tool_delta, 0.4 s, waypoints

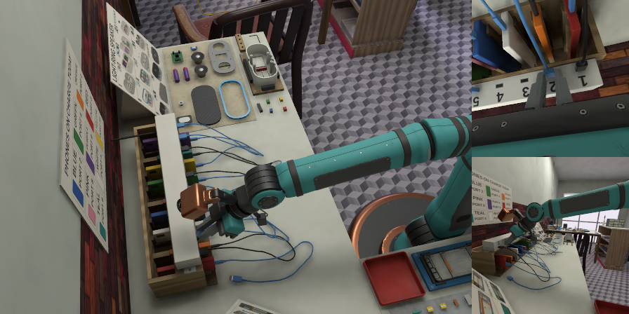R -109 969 474, -69 71 -15, 21 0 -98, 15. Camera 1964, -2 81 59, 100 3 0

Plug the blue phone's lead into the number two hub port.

R499500502500500500512
